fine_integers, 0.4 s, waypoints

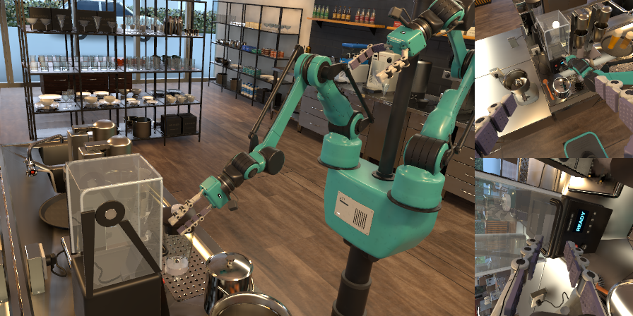R 785 -33 1235, 81 1 -59, -59 0 -81, 36. L 373 166 1694, 74 -23 -63, -23 -97 8, 116. Camera 1212 913 1844, -50 -79 -36, -86 51 8
78461,-3323,123476,-16578,16487,-8408,3625,37307,16635,169442,26789,-2579,12588,11599

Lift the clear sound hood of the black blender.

83867,-3315,119344,-16529,16572,-8446,3626,37435,16627,169415,26788,-2586,12594,11600
